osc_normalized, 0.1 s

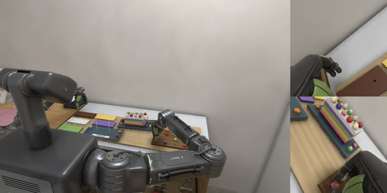R 508 -253 903, 0 1 -100, 88 47 0, 7, tips 15 30 125, 16 60 125, 6 44 71, -10 40 63, -21 40 56. L 686 323 945, 0 0 -100, -100 1 0, 69, tips 15 -5 124, 24 -88 125, 6 -89 125, -10 -40 66, -21 -39 60. Base. Camera -303 -392 1536, 88 22 -42, 24 -97 1

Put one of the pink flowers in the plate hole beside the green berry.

[-0.006, 0.083, 0.052, 0.000, 0.000, 0.000, 1.00, 0.000, 0.000, 0.000, 0.000, 0.000, 0.000, 0.000, 0.000, 0.000, 0.000, 0.000, 0.000, 0.000, 0.000, 0.000, 0.000, 0.000, 0.000, 0.000, 0.000, 0.000, -0.44, 0.000, 0.000, 0.000, 0.000, 0.000, 0.000, 0.000, 0.000, 0.000, 0.000, 0.000, 0.000, 0.000, 0.000, 0.000, 0.000, 0.000, 0.000]
